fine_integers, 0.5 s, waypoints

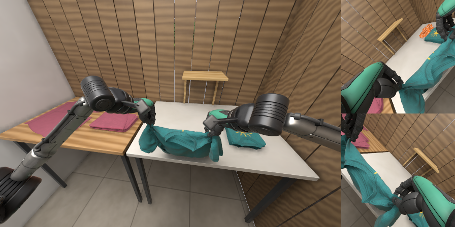R 469 -82 1050, 18 6 -98, 94 30 19, 0, tips 20 45 122, 23 60 126, 3 56 125, -13 50 121, -27 52 109. L 471 150 1076, 18 -6 -98, -93 31 -19, 0, tips 15 -50 122, 22 -57 127, 1 -50 126, -12 -47 122, -27 -49 109. Base. Camera 136 14 1342, 83 13 -54, 15 -99 -2
46899,-8225,104955,17808,24460,2321,0,2014,4474,12179,2258,5972,12605,263,5579,12520,-1255,5019,12116,-2749,5232,10948,47084,15010,107559,-17666,24476,-2289,0,1510,-4984,12196,2154,-5666,12711,148,-4962,12626,-1246,-4663,12187,-2726,-4908,10942,0,0,0

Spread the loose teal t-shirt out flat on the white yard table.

45104,-8265,110709,17672,24228,2823,0,2026,7330,10537,2013,3621,11571,478,4508,11955,-1255,5011,12116,-2745,5227,10948,45411,15093,113315,-17485,24244,-2781,0,2047,-8004,10296,1910,-2974,11453,461,-3803,11959,-1245,-4663,12189,-2717,-4905,10942,-4,0,0
